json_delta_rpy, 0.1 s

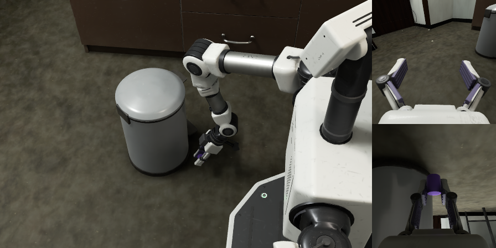R 420 -367 114, 48 12 -87, -23 97 1, 23. L 535 273 352, 75 -66 -7, -66 -74 -15, 96. Camera 230 692 1660, 13 -61 -78, -99 -15 -5

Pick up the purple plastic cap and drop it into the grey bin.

{"right": {"position": {"x": -6.3, "y": -23.8, "z": -0.7}, "rotation": {"roll": -0.6, "pitch": -1.0, "yaw": -0.1}, "grip": 0.16}, "left": {"position": {"x": 0.0, "y": -0.3, "z": 0.3}}}
